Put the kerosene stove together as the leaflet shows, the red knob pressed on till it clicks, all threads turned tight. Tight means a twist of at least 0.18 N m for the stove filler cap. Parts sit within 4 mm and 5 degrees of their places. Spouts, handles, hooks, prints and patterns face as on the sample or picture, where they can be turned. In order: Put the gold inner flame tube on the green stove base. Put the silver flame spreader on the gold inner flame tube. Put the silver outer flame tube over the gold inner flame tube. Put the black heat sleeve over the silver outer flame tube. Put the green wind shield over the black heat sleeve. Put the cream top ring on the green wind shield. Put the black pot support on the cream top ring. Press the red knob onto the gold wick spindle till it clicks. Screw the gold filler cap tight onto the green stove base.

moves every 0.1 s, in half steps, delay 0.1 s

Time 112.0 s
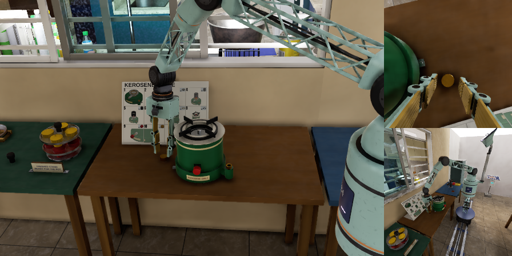C530 R454754634494599488413501549054e513577595

R498516498
R500506500
R500504500
hold
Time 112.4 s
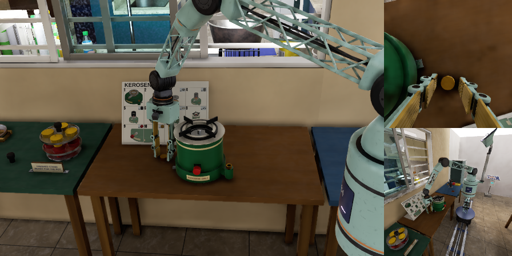C530 R454757634493599488413500549054e513579595

R500500500
R500498500500500500476
hold
hold
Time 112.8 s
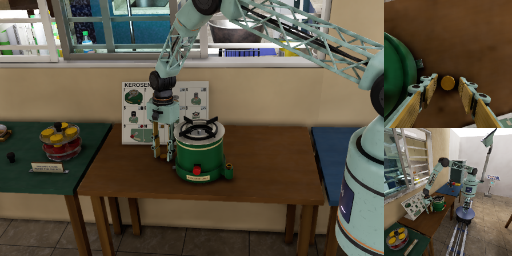C530 R454757634493599488413500549044e513579595

hold
hold
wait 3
R500496502
R500490502
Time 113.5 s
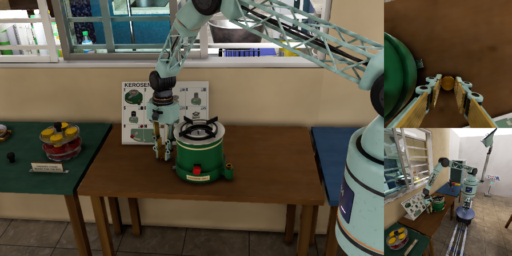C530 R454756634493599488413500549033e513579595

R502472502
R502452502500502502500
R501424504502506502500
R503408504502508502500
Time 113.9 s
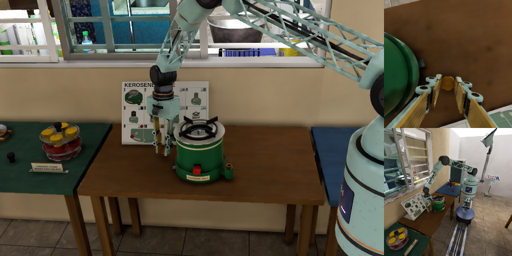C530 R454746635491599490414498551033e515570594

R508396501502512502500
R514394500500514502500
R523394497500516500500
R531396494500516500500
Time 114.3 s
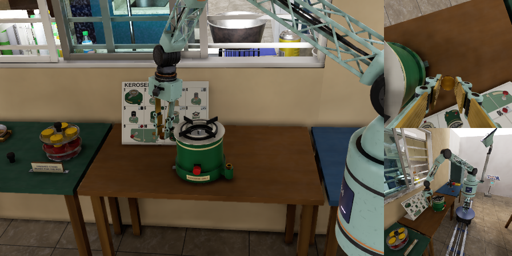C530 R457723635487599493420494560033e523548589

R542400489500518500500
R550404486498520498500
R559410483499520496500
R565416482499520496500
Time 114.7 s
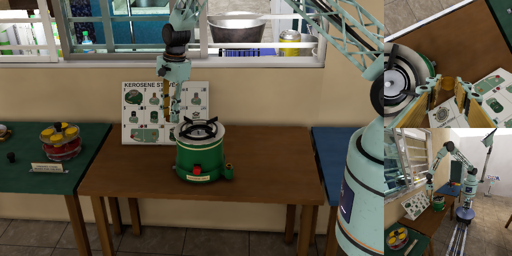C530 R468702632485599497430492571033e534527582

R574420477501522496500
R578426474501524496500
R583434468501524494500
R587442467499526494500
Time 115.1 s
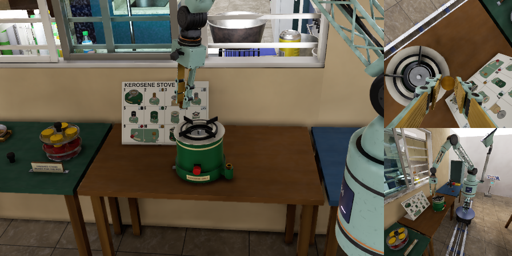C530 R485686627485599502444490582033e547508574

R591452464499526494500
R594464460499526492500
R595478456501528492500
R595494454499528490500
